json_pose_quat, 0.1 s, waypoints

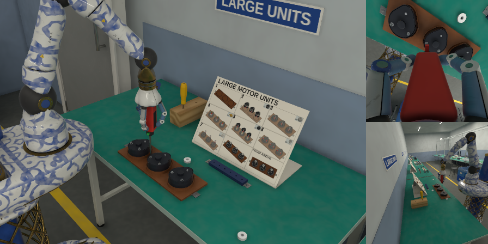R 373 -165 194, 0 0 -100, -3 -100 0, 39, tips 0 -29 145, 24 16 145, -22 10 146. Base. Camera -312 -1050 871, 60 62 -51, 72 -69 1
{"arm": {"position": [0.373, -0.165, 0.194], "rotation": [0.000, -1.000, 0.014, -0.002], "gripper": 0.039, "thumb": [0.000, -0.029, 0.145], "index": [0.024, 0.016, 0.145], "middle": [-0.022, 0.010, 0.146]}, "base": [0.000, 0.000, 0.000]}

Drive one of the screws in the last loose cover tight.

{"arm": {"position": [0.367, -0.113, 0.207], "rotation": [0.001, -0.977, 0.213, -0.001], "gripper": 0.024, "thumb": [0.001, 0.005, 0.127], "index": [-0.008, -0.018, 0.116], "middle": [0.003, 0.000, 0.133]}}
